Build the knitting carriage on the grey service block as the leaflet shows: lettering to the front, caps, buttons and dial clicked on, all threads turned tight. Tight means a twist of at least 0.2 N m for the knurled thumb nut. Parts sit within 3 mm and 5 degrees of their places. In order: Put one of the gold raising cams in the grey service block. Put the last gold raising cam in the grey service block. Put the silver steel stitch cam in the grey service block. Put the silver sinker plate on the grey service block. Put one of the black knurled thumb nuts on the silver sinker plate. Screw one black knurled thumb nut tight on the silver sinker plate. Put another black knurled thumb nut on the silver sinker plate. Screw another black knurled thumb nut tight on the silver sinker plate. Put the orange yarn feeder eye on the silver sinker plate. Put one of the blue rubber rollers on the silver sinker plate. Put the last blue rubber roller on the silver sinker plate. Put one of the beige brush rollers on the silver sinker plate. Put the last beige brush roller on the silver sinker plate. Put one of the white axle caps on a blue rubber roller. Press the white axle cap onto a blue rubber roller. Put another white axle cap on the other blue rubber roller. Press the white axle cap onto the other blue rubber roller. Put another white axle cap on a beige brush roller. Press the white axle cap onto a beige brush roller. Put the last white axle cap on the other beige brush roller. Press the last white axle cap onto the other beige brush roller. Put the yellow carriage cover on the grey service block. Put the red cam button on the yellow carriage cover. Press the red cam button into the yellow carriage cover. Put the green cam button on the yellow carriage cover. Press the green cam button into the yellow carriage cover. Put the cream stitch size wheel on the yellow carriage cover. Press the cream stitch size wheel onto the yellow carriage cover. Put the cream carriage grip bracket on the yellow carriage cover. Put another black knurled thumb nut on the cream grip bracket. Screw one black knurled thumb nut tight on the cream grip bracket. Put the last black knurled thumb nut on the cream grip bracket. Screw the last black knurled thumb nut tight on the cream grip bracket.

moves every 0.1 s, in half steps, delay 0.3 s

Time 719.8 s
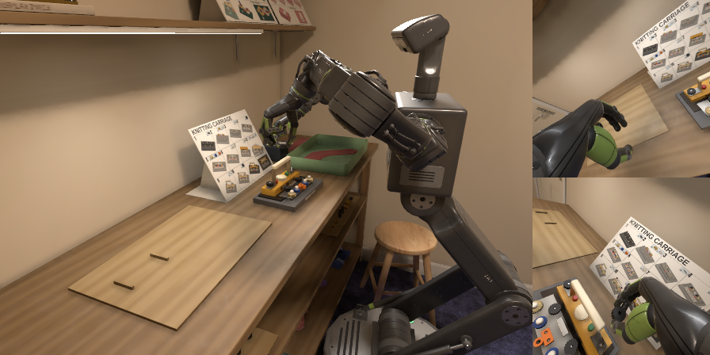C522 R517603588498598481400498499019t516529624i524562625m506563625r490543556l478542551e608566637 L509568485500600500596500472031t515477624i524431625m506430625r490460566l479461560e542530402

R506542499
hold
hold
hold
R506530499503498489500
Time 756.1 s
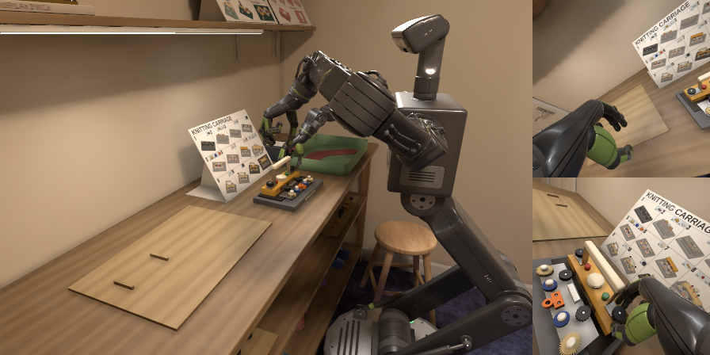C522 R523626590502598480400500490029t514525624i524570625m506569625r490540566l478539559e614567638 L509568485501600500596499472031t515477624i524431625m506430625r490460566l479461560e542530402

Rt501504500i500496500m500496500
hold
Rm500497500
Rt501506499i500498500m500496499
Rt501517495i499493498m500491496r500500497l501500498
Rt501514496i499495498m500493497
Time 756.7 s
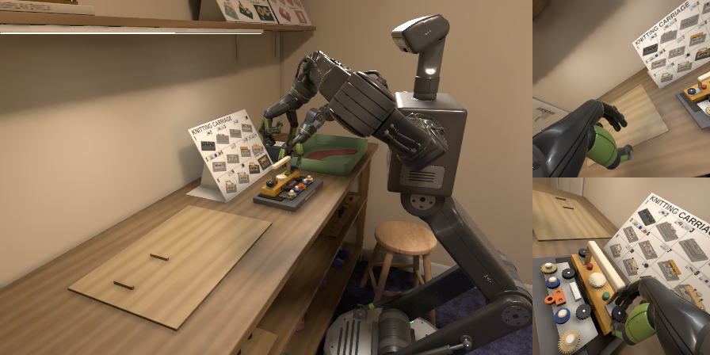C522 R523626590502598480401500488024t515527624i524567625m506566625r490540566l478539559e614567638 L509568485500600500596500472031t515477624i524431625m506430625r490460566l479461560e542530402

R502498499500518500500r500500497l501500497
R503498498500546500500t501513496i499495499m500493497r500500497
R503498498500566500500t502515496m500492497r500500497l500500498
R503496498500578500500t502515495i499494498r500500497l500500498
R503496498498586501500t502517495i499493498m499490497r500500497l500500498
R503496496498592501500t501517494i499492497m499490496l500501498
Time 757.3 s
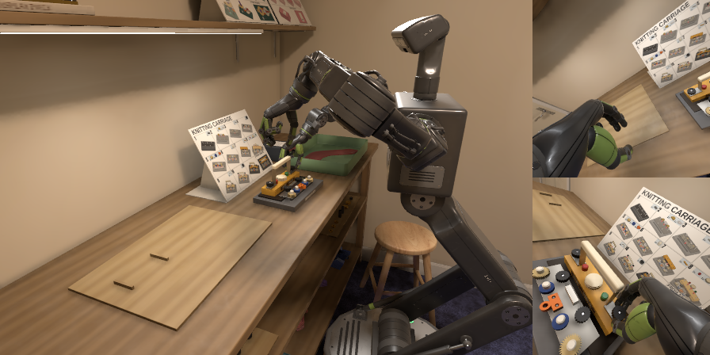C522 R524626590500598480400500504019t515530623i523565624m506565625r490540563l479540556e614568638 L509568485500600500596500472031t515477624i524431625m506430625r490460566l479461560e542530402

R503496496498598501500t501519494i499490498m499488496r500501497l500501498e408514475
R503496496500600500500t501518494i499491498m500489496l500501498
R501496497499600498500t501517495i499492498m500490496l500501498
R503496496499574498500t501515495i499494498m500492497r499501499
R503496498502534499500t501512497i499496499m500493498l500501499
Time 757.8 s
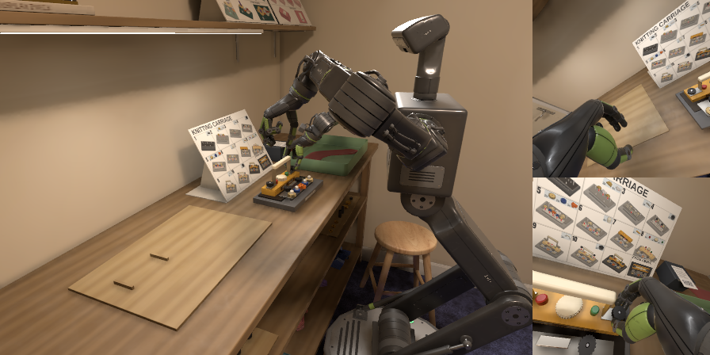C522 R524626590484598486434500575019t515531623i524564625m506565625r490540559l479540553e600572635 L509568485500600500596500472031t515477624i524431625m506430625r490460566l479461560e542529402

Rt501510497i499497499m500494498r500501499
Rt501505499i500499500m500496499r500502499
Rt501504499i500499500m500497499r500501500
Rt500502500i500499500m500498500
Rt499500500i500499500m500500499r500499500
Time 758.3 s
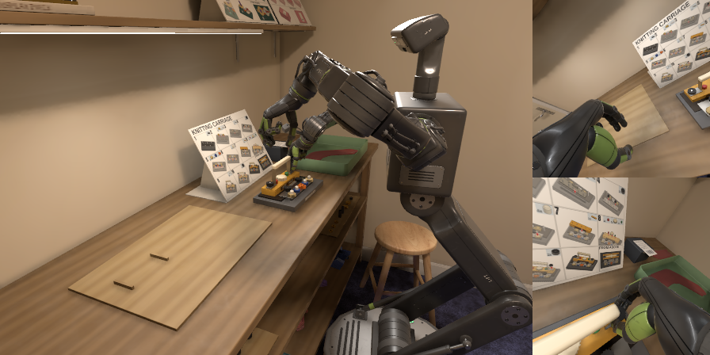C522 R523626590479598497481499598020t515530624i524564625m506565625r490542557l478542551e584576627 L509568485501600500596499472031t515477624i524431625m506430625r490460566l479461560e542529402

Rt499498500i500502500m500502500r500499500
Rt500497500i500504500m500504500
Rm500503500
Ri500502500m500503500r500500502l500499501
Rt500499500m500501500
Rt500499500r500499506l501498505
R501500502500474500500r500499504l501499503e525488516
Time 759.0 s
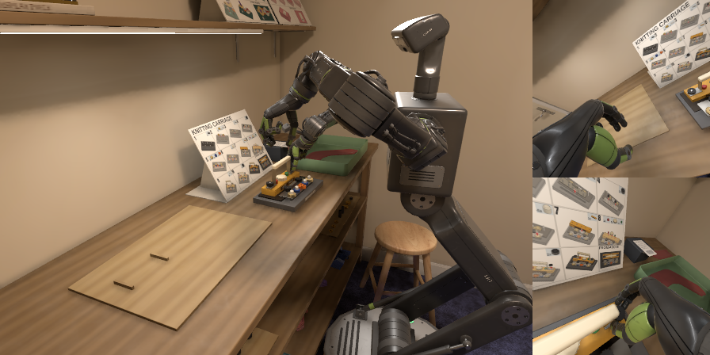C522 R524626590479598496481500598028t515526624i524569625m506569626r490542556l478542551e584576627 L509568485500600500596500472031t515477624i524431625m506430625r490460566l479461560e542529402

R501500502500434500500t500499500l501498504
R502498503500408500500r500500502l501498503
R502496503500400500500r500500502
R501496502501400502500r500500502l500500502e596476529
R500496500499402503500r500500502
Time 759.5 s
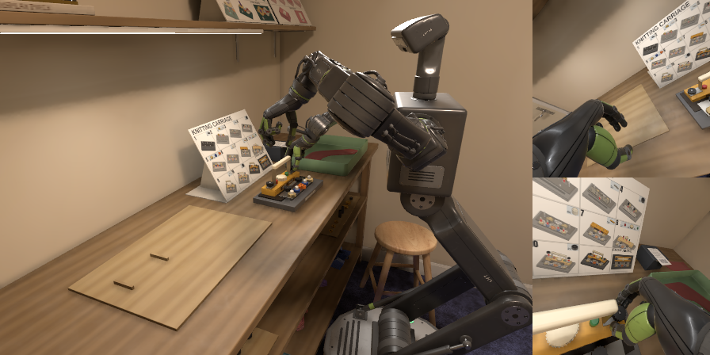C522 R523626590482598490451500587029t515525624i524569625m506570626r490541562l479539556e590574631 L509568485501600500596499472031t515477624i524431625m506430625r490460566l479461560e542529402

R498498501498410501500r500500502e554476511
R498498501499422503500r500500502l500501501
R497496502499428503500
R498496501499450503500
R497494499499478503500
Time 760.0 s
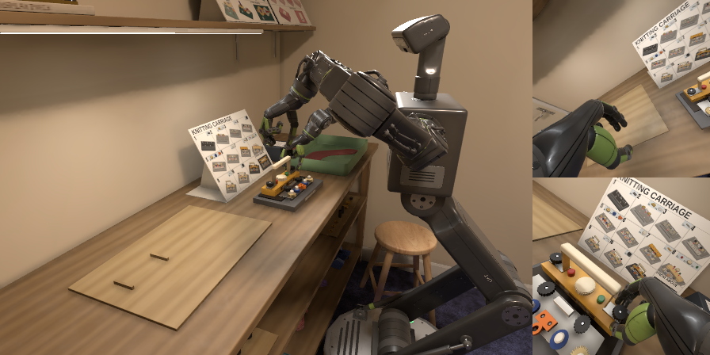C522 R524627590498598480402501518029t515525624i524569626m506570626r490540565l479539559e612568638 L509568485500600500596500472031t515477624i524431625m506430625r490460566l479461560e542530402

hold
hold
R503498498500500500500t500501500i500498500m500498500
Rt501504499i499497499m500497499
Rt502518496i499491498m500491497r500500498l500500498
Rt500505499i499497499m500497499r500499500l501500500
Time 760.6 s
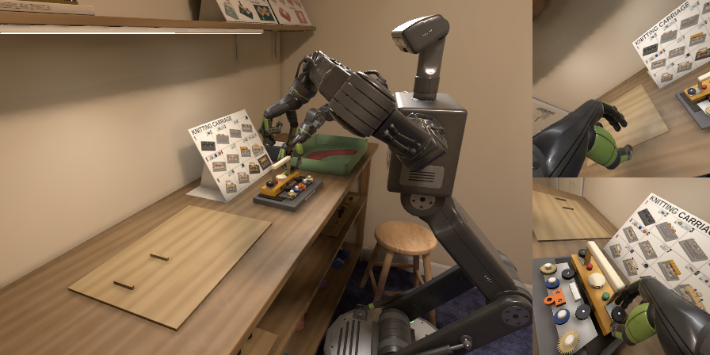C522 R523626590502598479401500488029t515525624i524569626m506570626r490541566l479539559e614567638 L509568485500600500596500472031t515477624i524431625m506430625r490460566l479461560e542530402

Rt501518495i499491498m500491497r500500498l500500499
Rt503530488i498485495m499485494r500500497l501500497
Rt503531487l501500497
R502498499500518500500t503530488i498485495m499485494r500500497
R503498501500546500500t502526490i498488496m500487495r500500497l500500498
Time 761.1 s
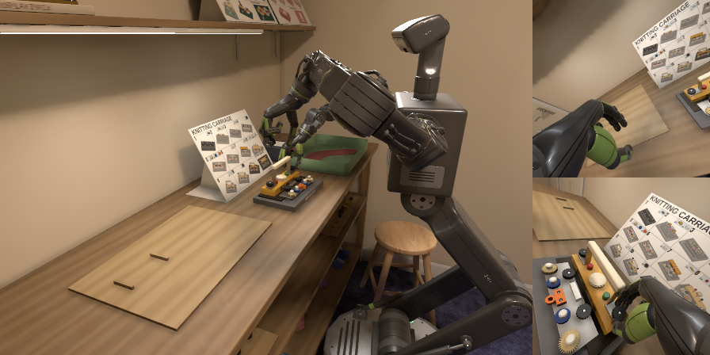C522 R523626590503598479401500488019t516530624i523563625m506565624r490540564l479539558e614567638 L509568485500600500596500472031t515477624i524431625m506430625r490460566l479461560e542530402

R504498500500566500500t501520493i499491497m500490496l500500498
R504498500500578500500t501516495i499493498m500492497r500500497l500500498
R503498498500586500500t500512497i499494499m500493498r500501497l500501498
R503498498500594500500t500509497i499495499m500494498l500501498
R503498498497598499500t500508498i499496499m500495499
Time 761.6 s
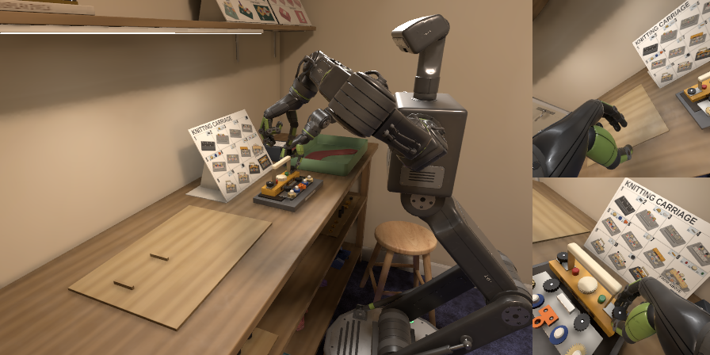C522 R523626590494598480405500532018t516531624i524563625m506565625r490540560l479539554e612568638 L509568485500600500596500472031t515477624i524431625m506430625r490460566l479461560e542530402

R503498498497600499500t500507498i499497499r499501498l500501499e397516463
R503498498499600498500t500506499m500495499l500501499
R503498498502574499500r499501499
R503498498502534499500i499498499m500496498r500502499
Rt501507498
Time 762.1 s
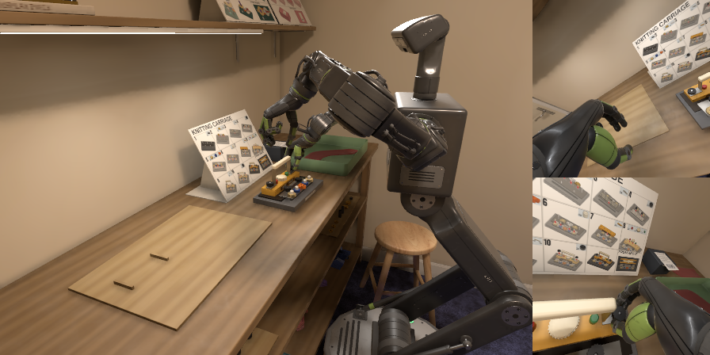C522 R523626590481598490458501591020t515529624i524564625m507565625r490541557l478541552e594572633 L509568485500600500596500472031t515477624i524431625m506430625r490460566l479461560e542530402

Rt502506498r500501500
hold
Rt500503500i500498500m500498500
Rt499500500i500501500m500501500
Rt499498500i500502500m500503500
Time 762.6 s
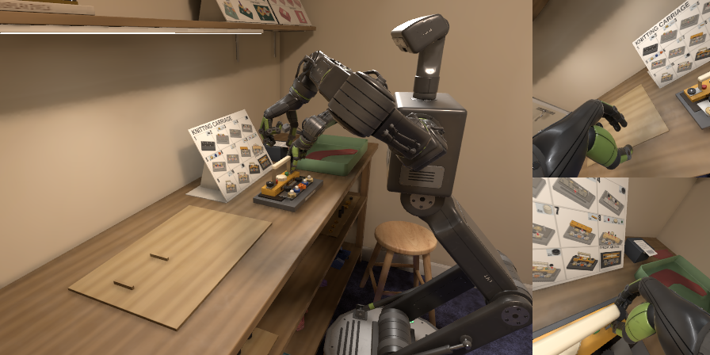C522 R523626590479598496481500598021t516529624i523564625m507565625r490543556l478541551e584575628 L509568485500600500596500472031t515477624i524431625m506430625r490460566l479461560e542529402

Rt499497500i500503500m500503500
R503498501
hold
R501498502500474500500t500498500i500501500r500500503l500500503
R501498502500434500500i500501500r500498506l500499503e565480535
R502498503500408500500i500501500r500499504l501498506
